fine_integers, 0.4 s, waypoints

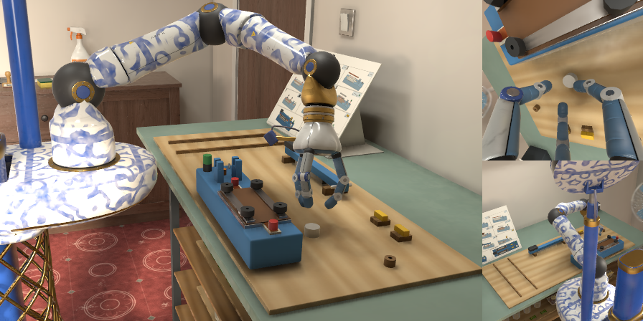R 457 -377 79, -17 -34 -93, 73 59 -34, 40, tips 0 -28 146, 24 14 146, -24 14 146. Base. Camera 12 -1195 470, 32 89 -32, 94 -33 2
45718,-37719,7946,-12906,-27909,5984,3987,0,-2784,14638,2410,1429,14640,-2407,1420,14641,0,0,0

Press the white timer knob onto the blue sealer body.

45494,-38148,6386,-15516,-27255,506,3978,0,-2769,14642,2403,1453,14649,-2418,1440,14624,2,1,0
